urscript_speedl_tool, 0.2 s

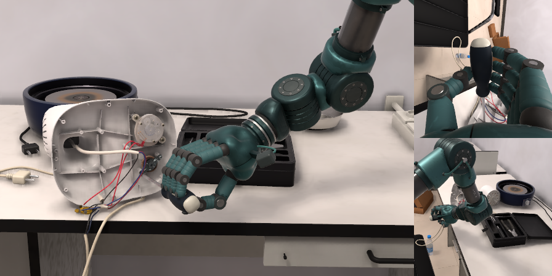R -30 424 951, -76 50 -42, -52 -85 -8, 24, tips 0 -24 145, 35 19 146, 12 19 146, -12 18 146, -35 16 146. Camera 510, 1 33 94, 100 -2 0

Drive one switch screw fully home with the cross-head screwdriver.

speedl(in_tool([0.001, 0.007, 0.001, 0.65, 0.01, 0.00]), a=5)
rq_move(236)
set_thumb([0.000, 0.000, 0.000])
set_index([0.000, 0.000, 0.000])
set_middle([0.000, 0.000, 0.000])
set_ring([0.000, 0.000, 0.000])
set_little([0.000, 0.000, 0.000])
